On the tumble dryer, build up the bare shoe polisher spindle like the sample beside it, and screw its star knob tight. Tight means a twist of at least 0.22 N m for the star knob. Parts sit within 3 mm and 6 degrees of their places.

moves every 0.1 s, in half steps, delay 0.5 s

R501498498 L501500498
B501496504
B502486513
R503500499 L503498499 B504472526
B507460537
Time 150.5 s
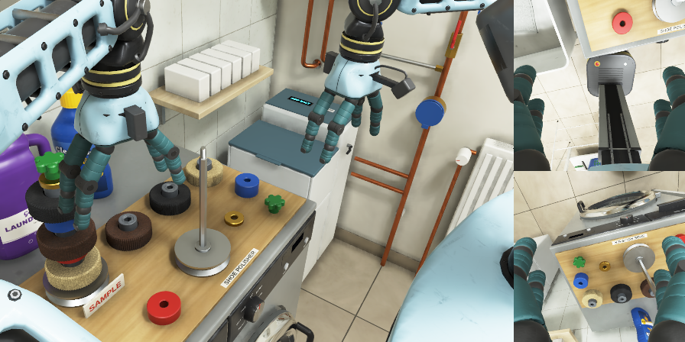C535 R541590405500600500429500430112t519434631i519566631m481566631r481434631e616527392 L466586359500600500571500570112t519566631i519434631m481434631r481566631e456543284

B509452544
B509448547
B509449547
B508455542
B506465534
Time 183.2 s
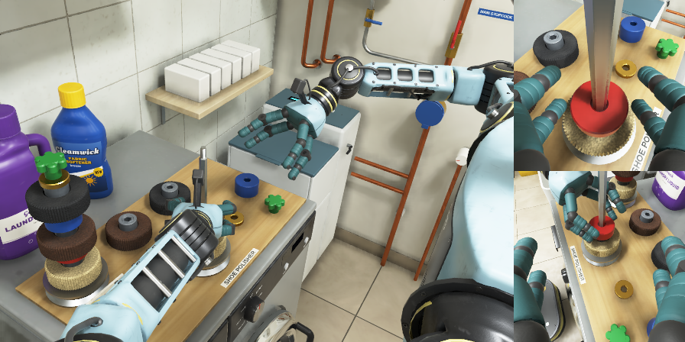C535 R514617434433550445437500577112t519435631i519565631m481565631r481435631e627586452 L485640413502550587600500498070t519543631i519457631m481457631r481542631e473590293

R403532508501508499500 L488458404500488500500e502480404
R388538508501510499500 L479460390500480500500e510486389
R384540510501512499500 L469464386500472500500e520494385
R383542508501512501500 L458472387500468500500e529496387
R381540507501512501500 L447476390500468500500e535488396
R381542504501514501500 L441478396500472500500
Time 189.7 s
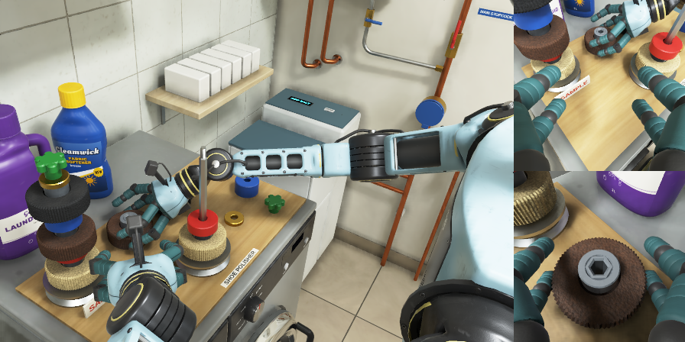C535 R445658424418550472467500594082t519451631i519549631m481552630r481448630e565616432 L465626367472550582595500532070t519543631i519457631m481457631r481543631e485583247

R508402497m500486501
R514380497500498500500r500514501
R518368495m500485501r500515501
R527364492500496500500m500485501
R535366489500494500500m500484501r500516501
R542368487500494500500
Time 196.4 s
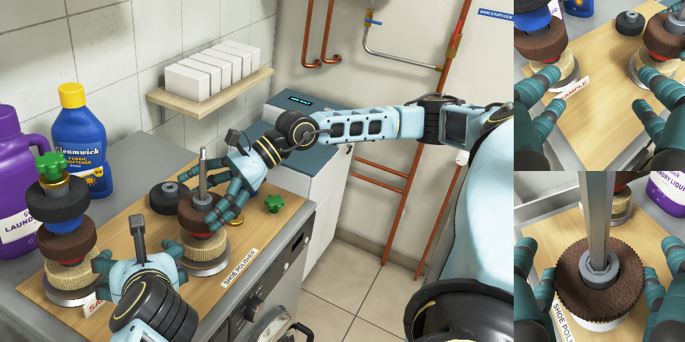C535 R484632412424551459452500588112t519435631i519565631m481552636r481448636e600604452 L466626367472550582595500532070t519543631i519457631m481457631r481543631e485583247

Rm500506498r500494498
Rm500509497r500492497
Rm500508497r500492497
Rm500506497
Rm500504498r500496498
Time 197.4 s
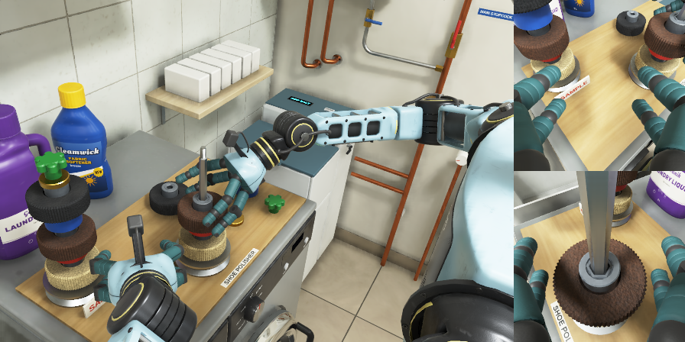C535 R484633411424551459452500588112t519435631i519565631m481563632r481437632e600604452 L465626367472550582595500532070t519543631i519457631m481457631r481543631e485583247

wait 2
R524492509500504500500
R550488525500508500500
R581494545501518501500
R598506562500528503500t500505500i500494500m500494500r500506500
R602518576499536501500t500511500i500488500m500488500r500512500
R594526587500542500500t500511500i500488500m500488500r500512500
R576526601500542500500t500510500i500489500m500489500r500511500
R556522613500542500500t500501500i500497501m500497501r500503501
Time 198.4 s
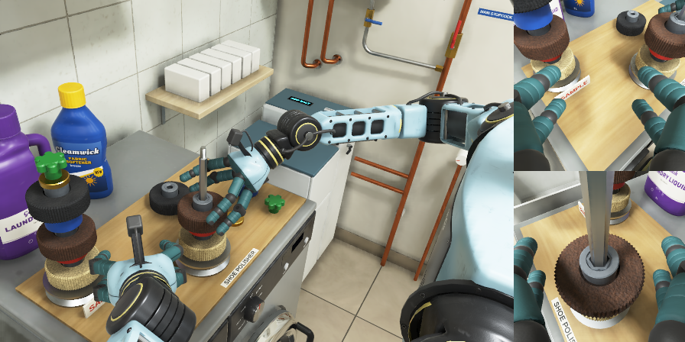C535 R487632413423551460454500589112t519435631i519565631m481565631r481435631e604603452 L465626367472550582595500532070t519543631i519457631m481457631r481543631e485583247

R538518623499542499500t500506500i500490501m500490501r500510501
R524514629500542500500t500500499i500498500m500499500r500501500
R513512627500540500500t500505500i500491500m500492500r500508500
R507512619501538499500t500501500i500501499m500501499r500499499
R500516596501532499500t500505500i500495500m500495500r500505500
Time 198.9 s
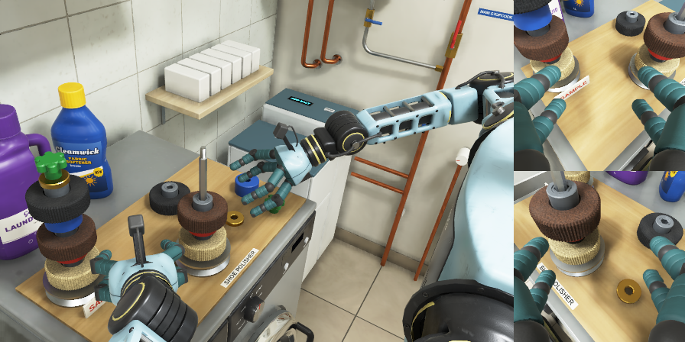C535 R506635430415550482479500598090t519447632i519553631m481553631r481447631e626589452 L466626367472550582595500532070t519543631i519457631m481457631r481543631e485583247

R495518572503524500500t500500499i500503499m500503499r500498499
R496516543501514501500
Rt500498500
Rr500498500
R501498499500502500500i500501500
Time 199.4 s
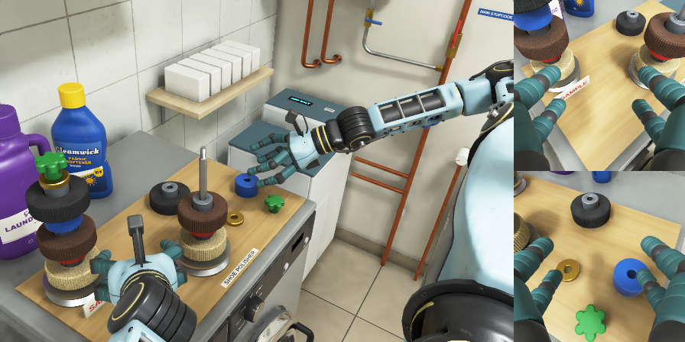C535 R511639457414550506508501600079t519451631i519546632m481546632r481453632e630584451 L465626367472550582595500532070t519543631i519457631m481457631r481543631e485583247

hold
hold
hold
R494518500
R489536500t500505500i500494500m500495500r500504500
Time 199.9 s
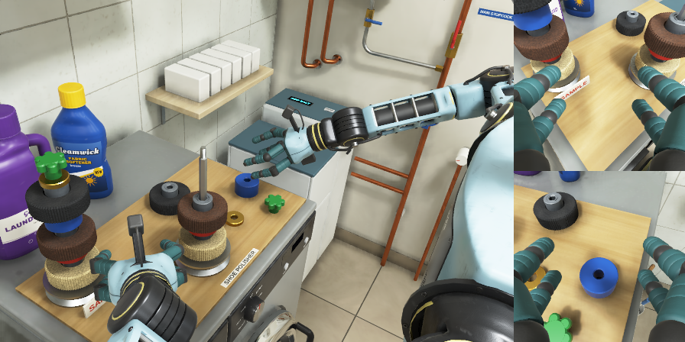C535 R510642467415550516518500598081t519451631i519548631m481549631r481452631e629587451 L465626367472550582595500532070t519543631i519457631m481457631r481543631e485583247

R483552501
R480556501m500495500r500504500
R480554501t500504500i500497500m500496500r500504500
R483548501i500496500m500496500r500504500
R487536499t500507500i500489500m500489500r500510500
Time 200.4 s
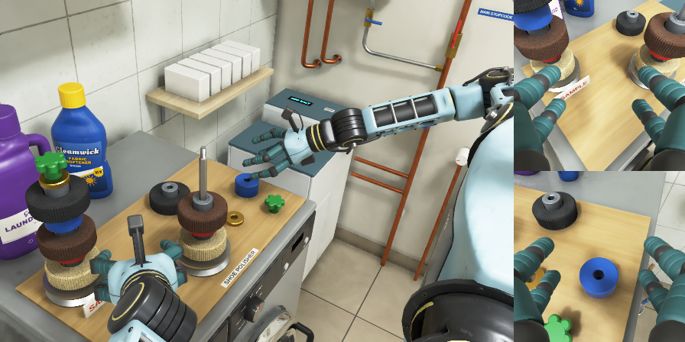C535 R510643467415550516519500598082t519451631i519549631m481549631r481451631e628587451 L465626367472550582595500532070t519543631i519457631m481457631r481543631e485583247

R493526499t500502500i500496500m500496500r500503500e488532492
Rt500499500i500502500m500501500r500500499
Ri500505500r500497500
R501500499t500498500r500498500
Rt500505500i500495500m500495500r500505500
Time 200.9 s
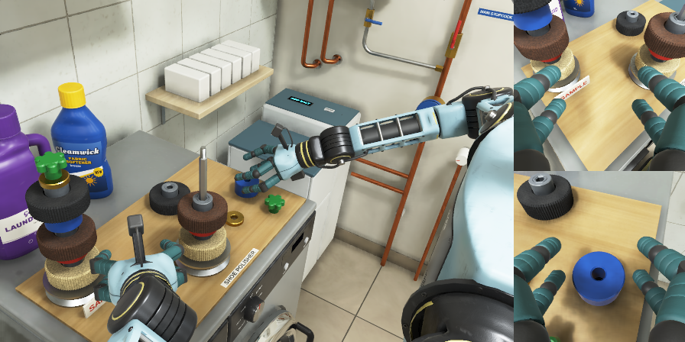C535 R506655468415550516519500598068t519458631i519542631m481542631r481457631e623597450 L465626367472550582595500532070t519543631i519457631m481457631r481543631e485583247

Rt500510500i500495500m500495500r500505500
Rt500505500i500495500m500495500r500505500
R501498499t500505500i500495500m500495500r500505500
Rt500503500i500495500m500495500r500505500
Rt500501500i500499500m500499500r500501500
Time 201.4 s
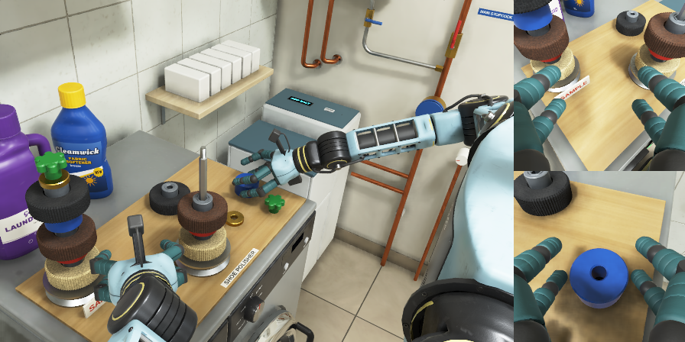C535 R505657468415550516519500598067t519458631i519541631m481541631r481458631e622601449 L465626367472550582595500532070t519543631i519457631m481457631r481543631e485583247

Rt500504499i500494499m500494499r500506499
Rt500508498i500488498m500487498r500513498
Rt500512497i500482496m500481496r500519496
Rt500498500i500502500m500498500r500503500
hold
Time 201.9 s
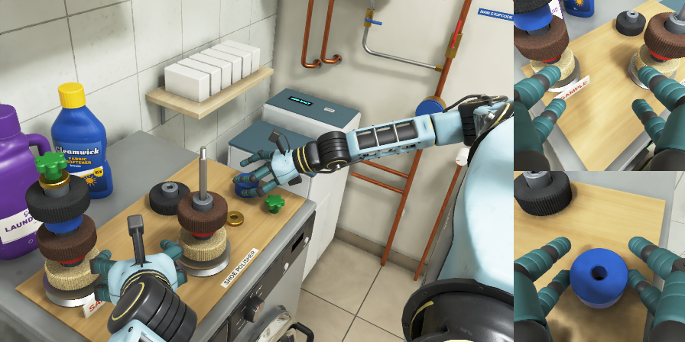C535 R505657468415550516519500598051t519467631i519534631m481535631r481465631e622601449 L465626367472550582595500532070t519543631i519457631m481457631r481543631e485583247

Rt500492502
Rm500497500r500504500
Ri500502501m500496500r500505500
hold
R501486499m500495500r500506500
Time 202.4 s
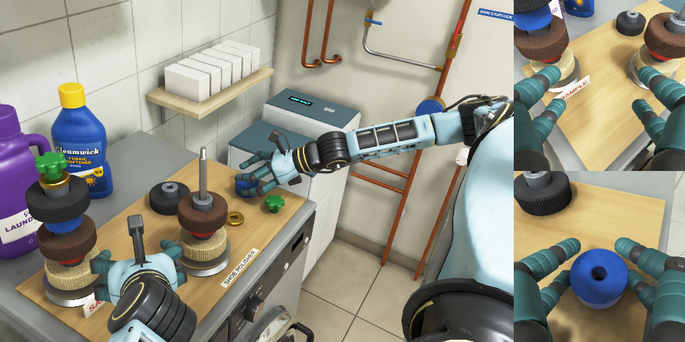C535 R505657468415550516519500598034t519473630i519524629m481534631r481466631e622601449 L465626367472550582595500532070t519543631i519457631m481457631r481543631e485583247

R501464499m500494500
R500430494r500506500
R498396490500498500500m500493500r500507500
R497374483500496500500m500493499r500507499
R492364476500492500500
R489362465500490500500m500492499r500508499
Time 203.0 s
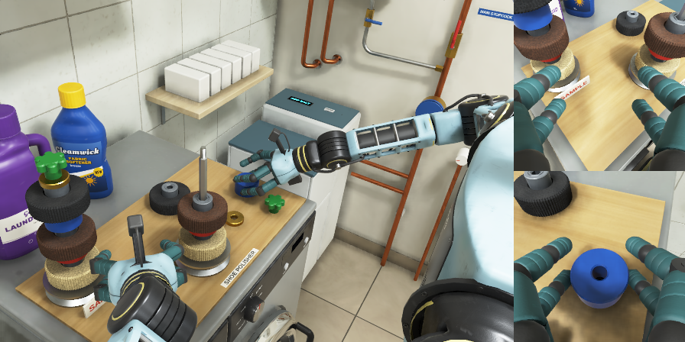C535 R505656468415550516519500598048t519468631i519532631m481535631r481466631e622601449 L465626367472550582595500532070t519543631i519457631m481457631r481543631e485583247

R484366455500488500500
R480370446500484500500m500491499r500508499
R475374436500482500500
R472380427500478500500r500509498
R469386419500478503500m500490498
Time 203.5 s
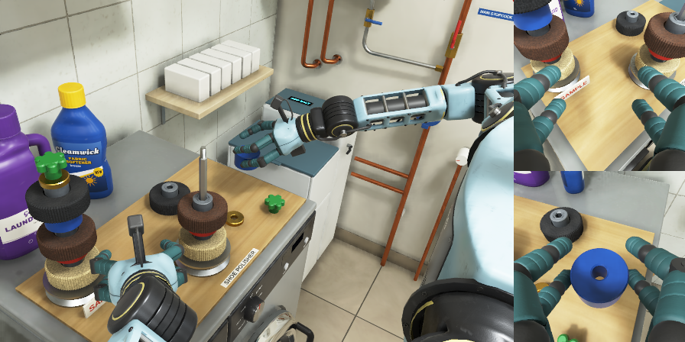C535 R504633466415550514517500599048t519468631i519532631m481534632r481466632e625590452 L465626367472550582595500532070t519543631i519457631m481457631r481543631e485583247

R467392412500476503500r500510498
R464398406500474503500m500489498
R462412397500472500500
R461430387500470500500m500489498r500511498
R459460383500470500500
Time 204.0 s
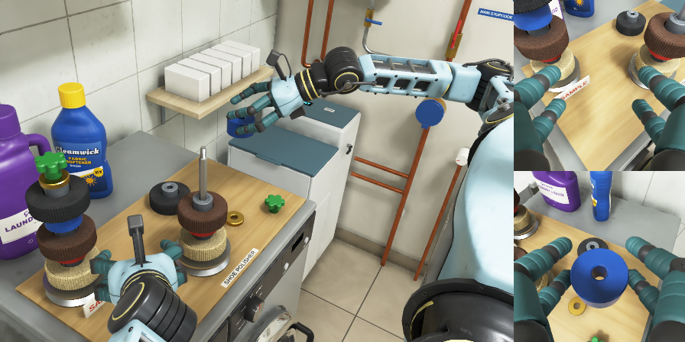C535 R498606453414551504505500600048t519468631i519532631m481534632r481466631e623586453 L465626367472550582595500532070t519543631i519457631m481457631r481543631e485583247

R461490381500468500500
R465512394499472501500m500488498r500512498
R476522415499476501500
R485520442499484501500
R493512469m500487498r500513498
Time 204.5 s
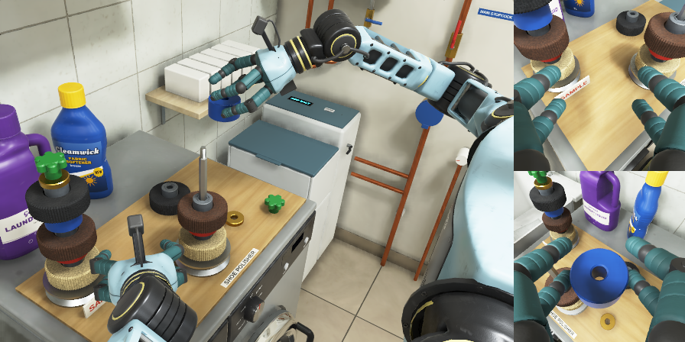C535 R490588431415551487485500599048t519468631i519532631m481534631r481466631e607590456 L465626367472550582595500532070t519543631i519457631m481457631r481543631e485583247

hold
hold
Rr500514498
Rm500486498
R503500500
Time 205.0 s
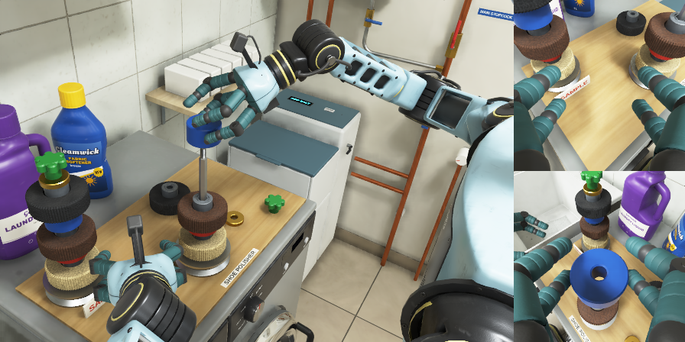C535 R484590412418550472468500595048t519468631i519532631m481534631r481466631e593595454 L465626367472550582595500532070t519543631i519457631m481457631r481543631e485583247

R504504501m500486497r500515497
R504508501m500485497
R504514501
R504518498
R504520498r500516497
R501520499m500484497
R501520499
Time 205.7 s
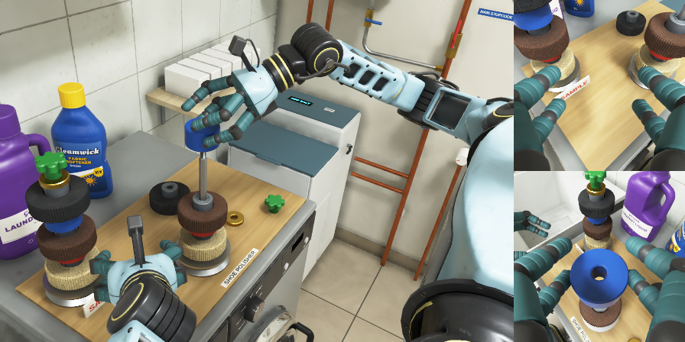C535 R484591411418550472467500595048t519468631i519532631m481534631r481466631e593596454 L465626367472550582595500532070t519543631i519457631m481457631r481543631e485583247

R501520499r500517497
R503520500
R504518498m500483497
R504512498r500518497
hold
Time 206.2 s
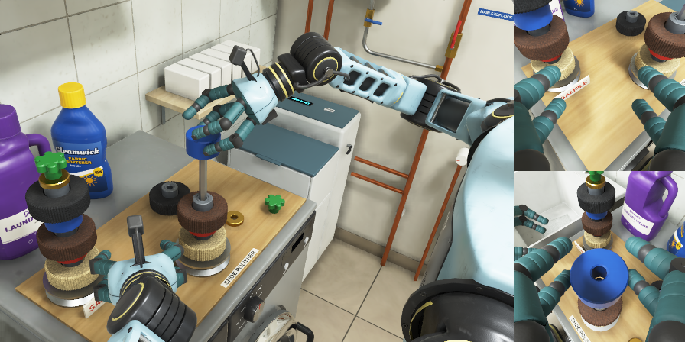C535 R484595412418550472467500595048t519468631i519532631m481533631r481466631e594597454 L465626367472550582595500532070t519543631i519457631m481457631r481543631e485583247

hold
Rm500482497
hold
Rr500519496
R503514500m500482496
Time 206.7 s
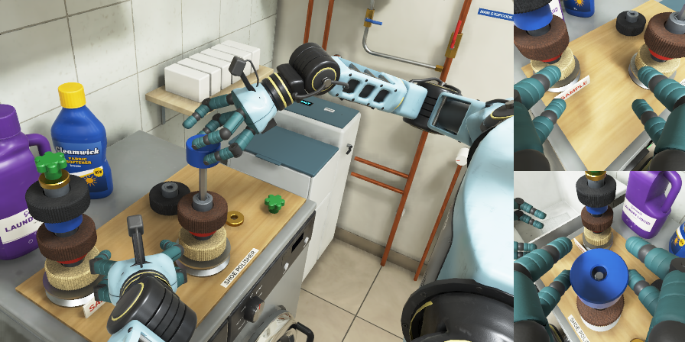C535 R484599411418550472467500595048t519468631i519532631m481533631r481466631e596598453 L465626367472550582595500532070t519543631i519457631m481457631r481543631e485583247

R501540499m500481496e511506500
R501568499
R503584500r500520496
R503582500
R503570500m500480496
R504552498
R503534500r500521496
R503520500r500521495
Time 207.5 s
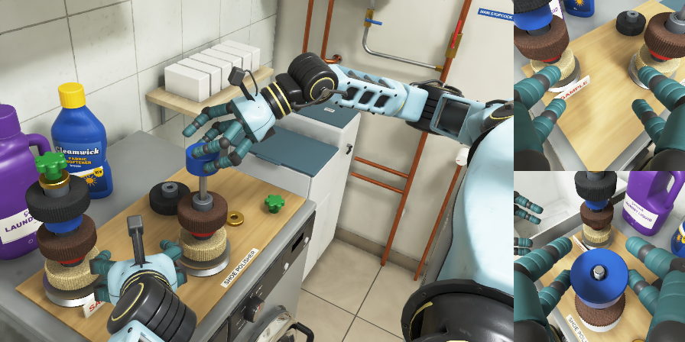C535 R484605411418550472467500595048t519468631i519532631m481533631r481467631e597599453 L465626367472550582595500532070t519543631i519457631m481457631r481543631e485583247

hold
Rm500479495
Rr500521495
R501500499r500522495
hold
